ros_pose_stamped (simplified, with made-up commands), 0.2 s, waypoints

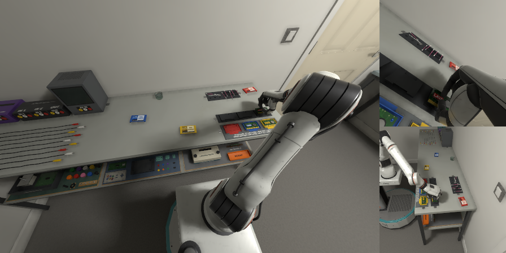R 558 -443 28, 4 0 -100, 100 0 4, 0, tips 24 50 155, 26 80 157, 9 62 93, -14 57 82, -30 58 74. Base. Camera 16 142 636, 62 -10 -78, -16 -99 0
pose: {position: {x: 0.5578, y: -0.4429, z: 0.0284}, orientation: {x: 0.708, y: 0.706, z: 0.013, w: 0.013}}
gripper: {position: 0.0000}
thumb: {thumb_x: 0.0244, thumb_y: 0.0503, thumb_z: 0.1547}
index: {index_x: 0.0260, index_y: 0.0797, index_z: 0.1566}
middle: {middle_x: 0.0090, middle_y: 0.0617, middle_z: 0.0927}
ring: {ring_x: -0.0137, ring_y: 0.0575, ring_z: 0.0823}
little: {little_x: -0.0302, little_y: 0.0577, little_z: 0.0743}
base: {forward: 0.0000, left: 0.0000, turn_left: 0.000}

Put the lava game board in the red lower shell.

pose: {position: {x: 0.5484, y: -0.4201, z: 0.0395}, orientation: {x: 0.708, y: 0.706, z: 0.013, w: 0.009}}
thumb: {thumb_x: 0.0246, thumb_y: 0.0559, thumb_z: 0.1522}
index: {index_x: 0.0271, index_y: 0.0738, index_z: 0.1536}
middle: {middle_x: 0.0090, middle_y: 0.0622, middle_z: 0.0898}
ring: {ring_x: -0.0144, ring_y: 0.0589, ring_z: 0.0805}
little: {little_x: -0.0302, little_y: 0.0586, little_z: 0.0723}
base: {forward: 0.0000, left: 0.0001, turn_left: 0.000}
